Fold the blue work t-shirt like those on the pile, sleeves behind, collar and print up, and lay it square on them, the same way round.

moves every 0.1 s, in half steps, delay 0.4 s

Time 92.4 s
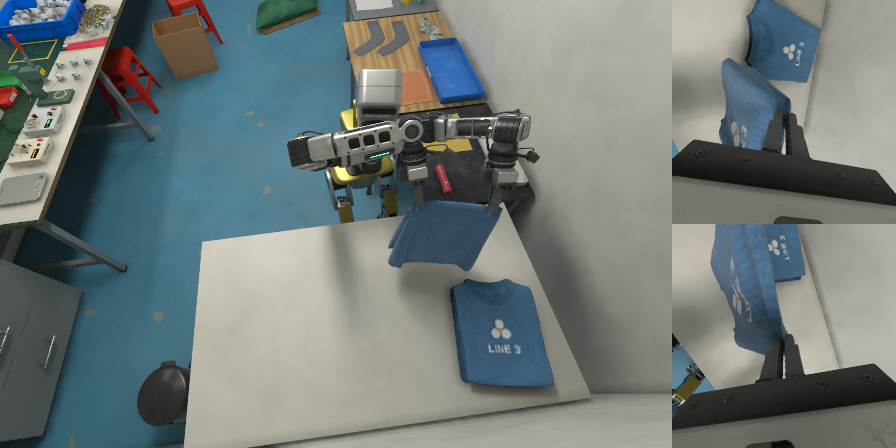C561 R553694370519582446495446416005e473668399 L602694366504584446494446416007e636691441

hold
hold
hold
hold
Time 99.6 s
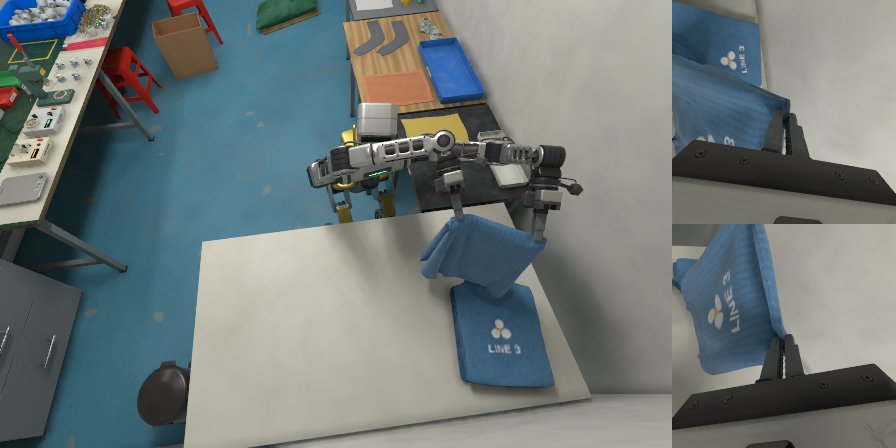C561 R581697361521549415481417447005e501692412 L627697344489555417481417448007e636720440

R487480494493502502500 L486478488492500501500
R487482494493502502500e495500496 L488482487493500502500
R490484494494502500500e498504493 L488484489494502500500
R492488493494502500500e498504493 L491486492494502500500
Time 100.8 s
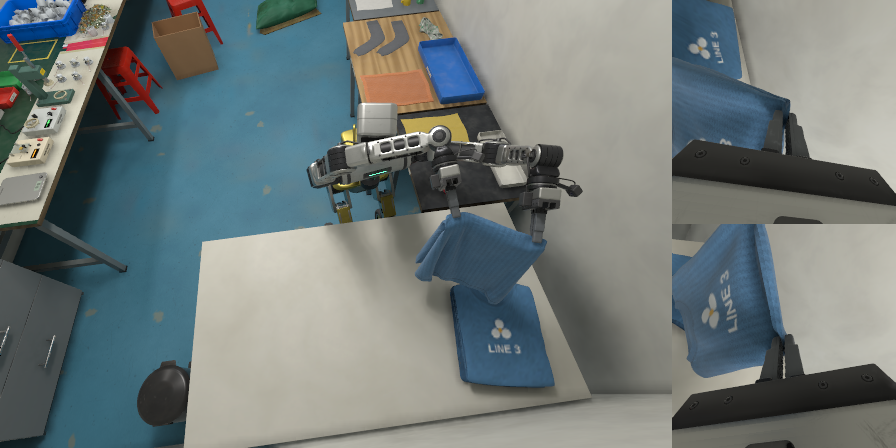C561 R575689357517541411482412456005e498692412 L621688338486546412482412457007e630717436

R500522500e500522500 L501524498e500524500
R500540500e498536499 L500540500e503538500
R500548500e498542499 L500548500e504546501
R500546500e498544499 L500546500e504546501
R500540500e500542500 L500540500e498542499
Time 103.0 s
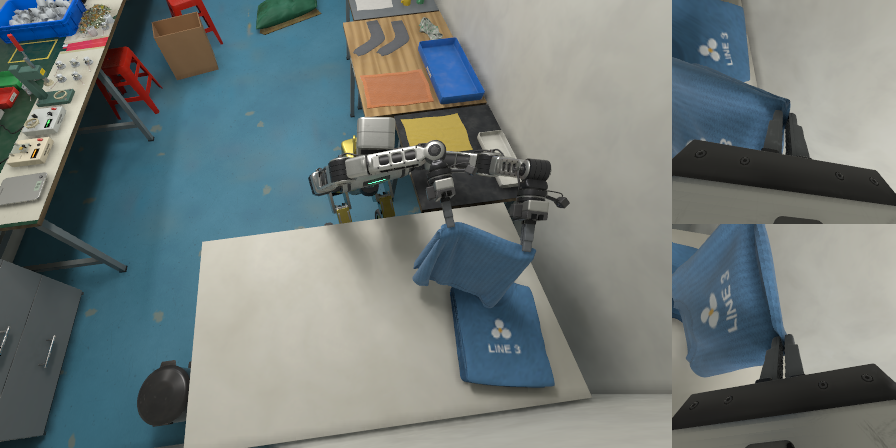C561 R575702357517541411482412456005e498705412 L621702338486546412482412457007e630730435

hold
R500502500
hold
hold
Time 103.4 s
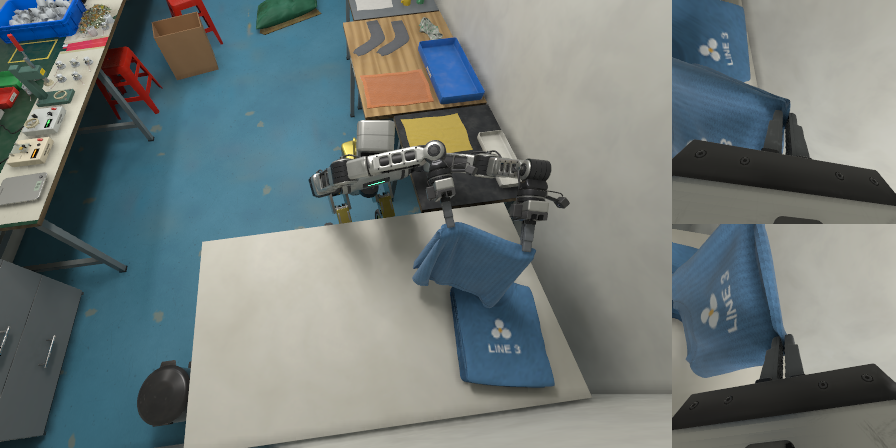C561 R575702357517541411482412456005e500708413 L621702339486546412482412457007e628731435

hold
hold
hold
hold
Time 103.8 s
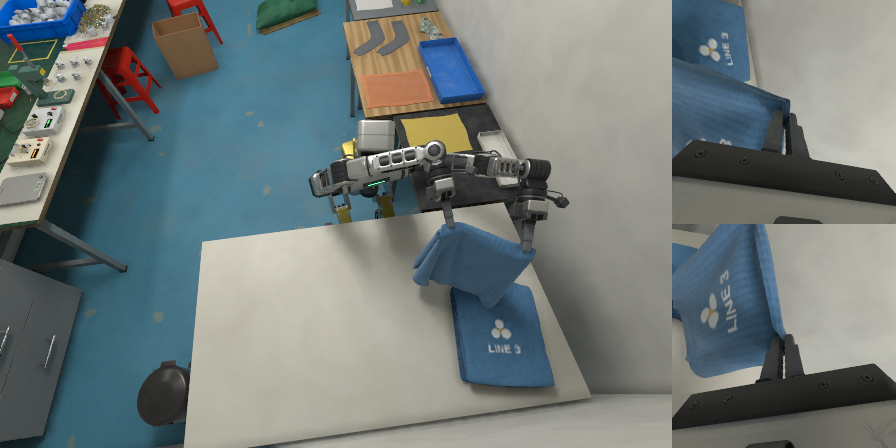C561 R575702357517541411482412456005e500708413 L621702338486546412482412457007e628731435

hold
R496494499497502500500 L495494496499500502500
R491488498496502502500e501504498 L491488492499502502500
R490484496496502502500e502506494 L487484491
R490486496497502500500e502504494 L488486492497502500500
R490486496497504500500 L490486494496502502500
R491486495 L491486492496502502500
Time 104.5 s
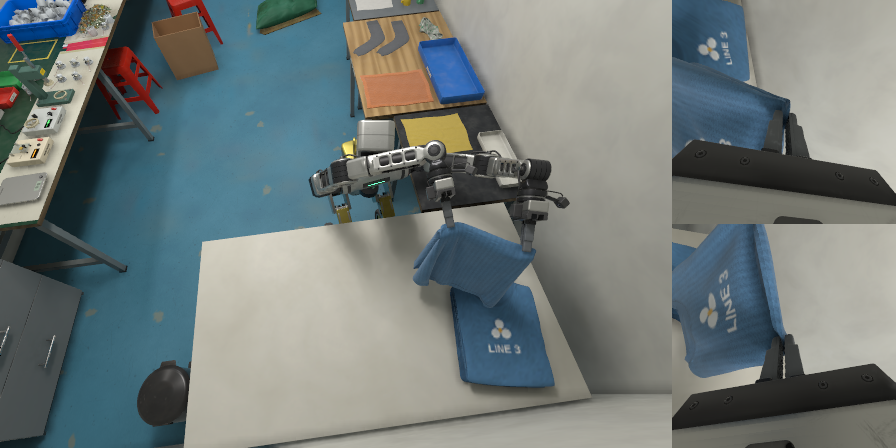C561 R574701357516540410482411457005e500709413 L620701338485545412482411457007e626730434

R491486495497502500500 L488486492497502500500
R490488496496502502500 L488486492497502500500
hold
hold
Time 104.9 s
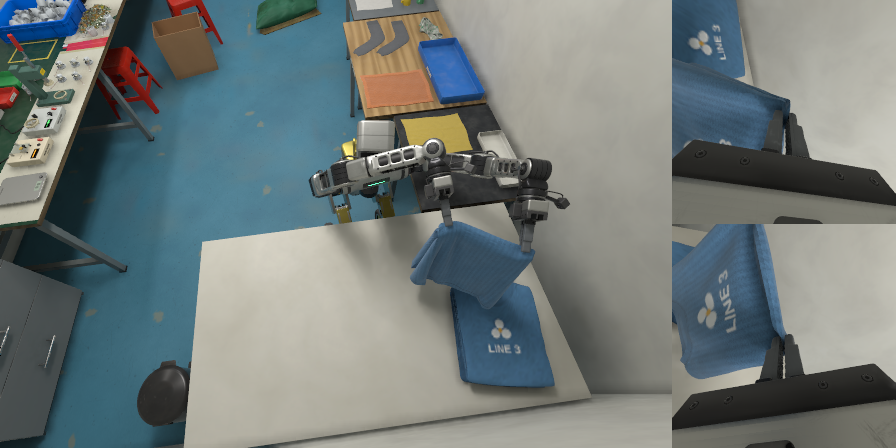C561 R573698356514539409482411459005e500709412 L618698336484544412482411459007e623729433

R500498500
hold
hold
R502502501 L500502500
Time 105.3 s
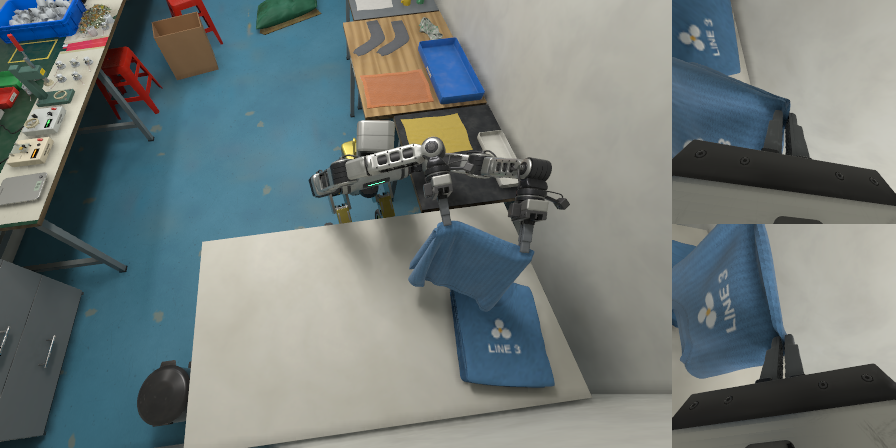C561 R571697356513537408482410461005e500709413 L616696335483543411482410460007e620727431

R502514501e502514501 L500514500e497512500
R500526500e502528501 L501526498e496524499
R500530500e502532501 L501532498e496530499
R500522500e502524501 L499520502e498522499
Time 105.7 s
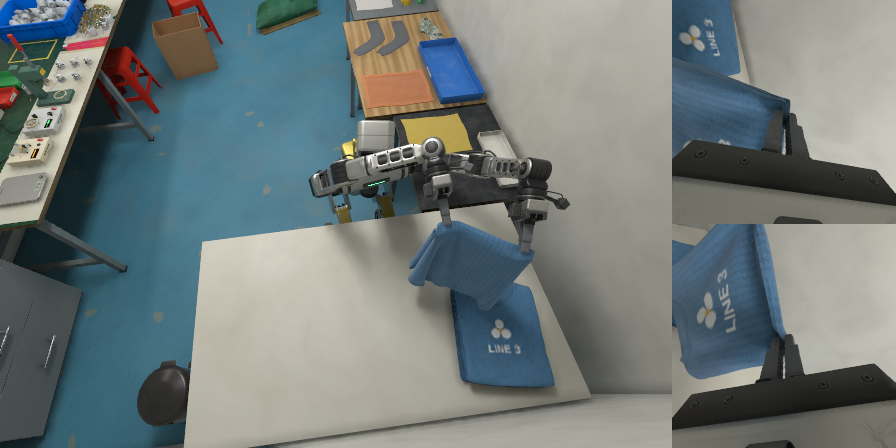C561 R571697356513537408482410461005e500709413 L616696335483543411482410460007e620727431

R499508502e502510501 Le501510498
hold
hold
hold
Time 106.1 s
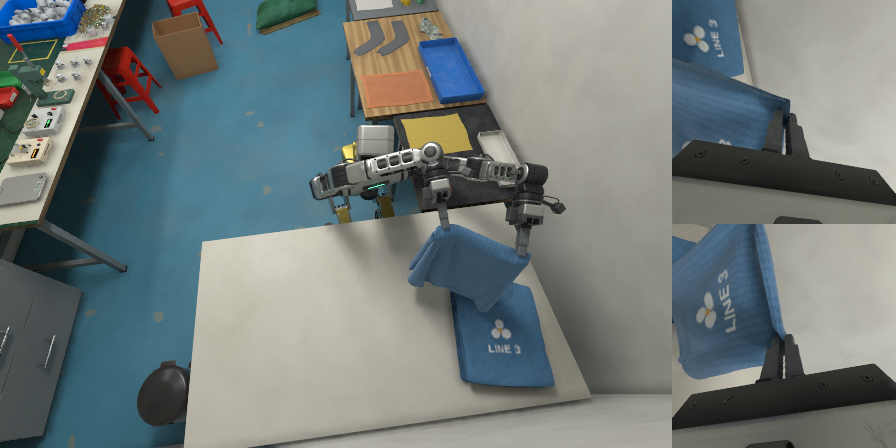C561 R571702356513537408482410461005e500715413 L616702335483543411482410460007e620733431

hold
hold
hold
R500500500
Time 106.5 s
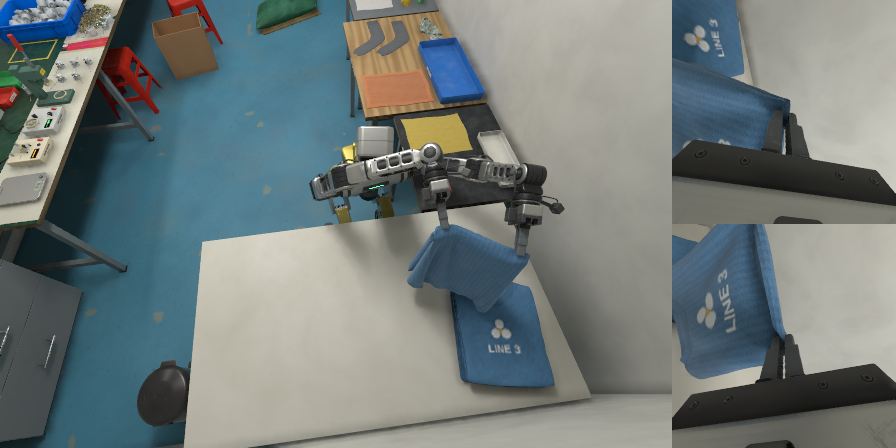C561 R571702356513537408482410461005e500715413 L616702335483543411482410460007e620733431

L500500500
hold
hold
hold
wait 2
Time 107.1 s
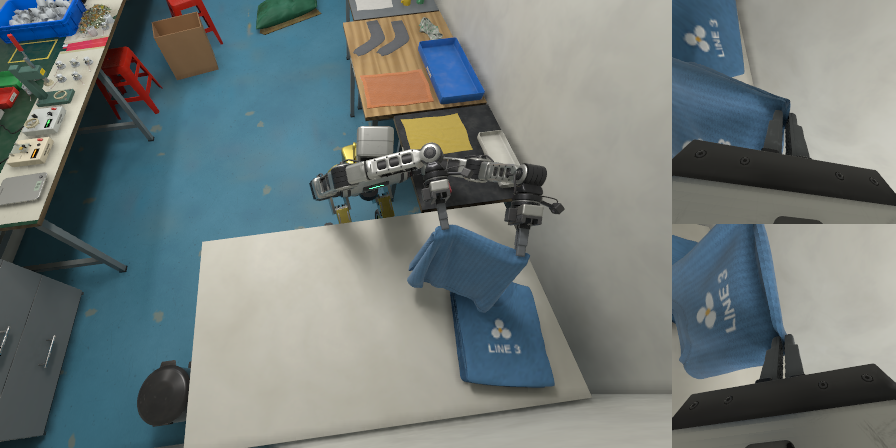C561 R571702356513537408482410461005e500715413 L616702335483543411482410460007e620733431

hold
hold
Re503506487
Re507512480
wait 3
B500500498
B500500491
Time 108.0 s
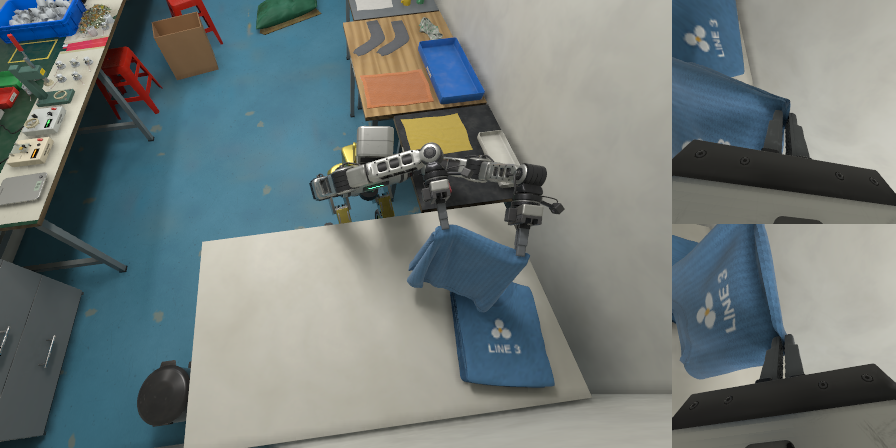C561 R571702356513538408482410460005e501716411 L616702335483543411482410460007e620733431

B500500481
L498500499 B500500469
R498500499 L497500497 B500500457
R496500499 B500500447
B500500440
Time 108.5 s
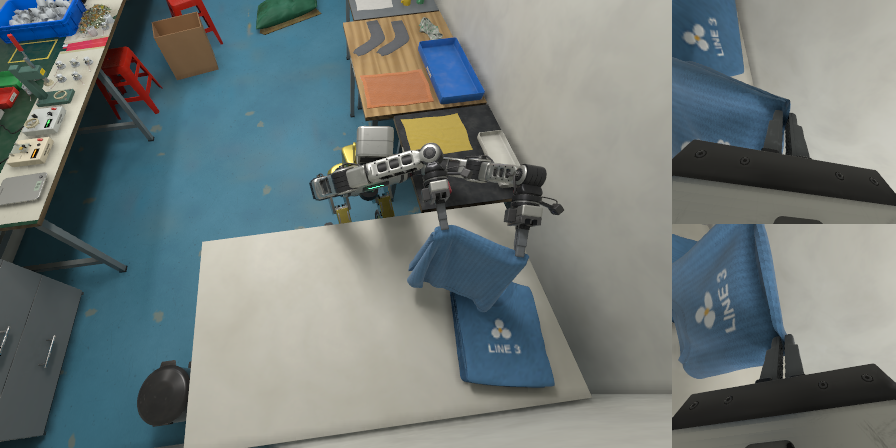C561 R569702355511537408481410461005e499716411 L614702334481543412481410461007e619733429

R497498500500502500500 B500500433
B500500428
R500500500 L497500500500502500500 B500500424
B500500422
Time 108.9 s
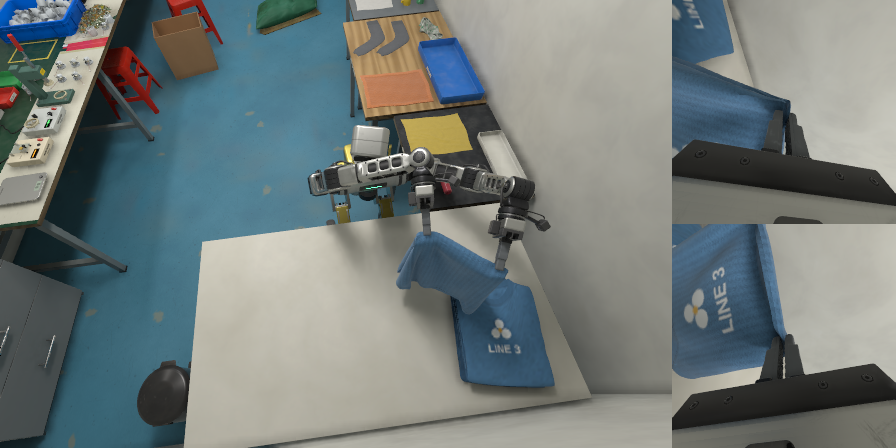C561 R552702350499537407476410464005e489716415 L593702322469543415476410463007e611733415

B500500422
L500498500 B500500425
B500500429
B500500434
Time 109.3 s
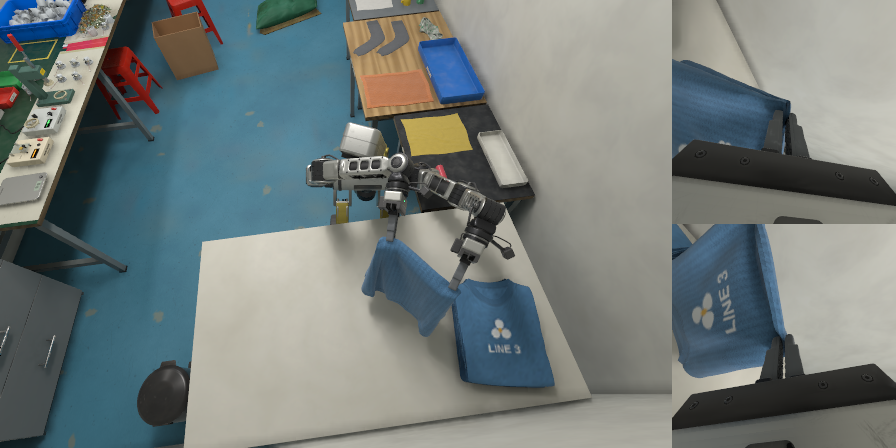C561 R524702346478538410469410470005e478716425 L558702311450543424468410470007e595733397

B500500441
B500500450
L503500500 B500500460
R503498500 B500500471
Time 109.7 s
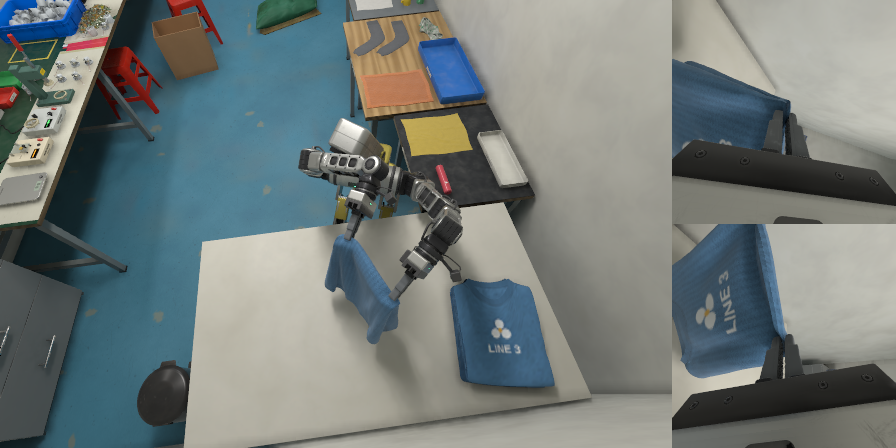C561 R499702349460538416463410477005e470716433 L525702307436543436463410476007e581733386

L504500498 B500500482
R504500501 L506498500 B501500494
R503500500 B504500509
B509500524
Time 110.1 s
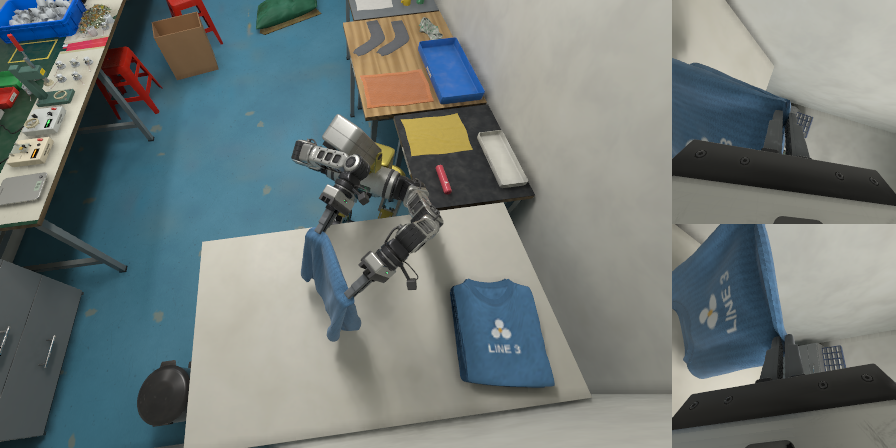C561 R478702355447538424460410483005e464716443 L497702309427543447460410483007e565733377

L503502497500498500500 B516501538
R501500498500498500500 B522501551
L503502497 B526501561
L503500500 B529502568
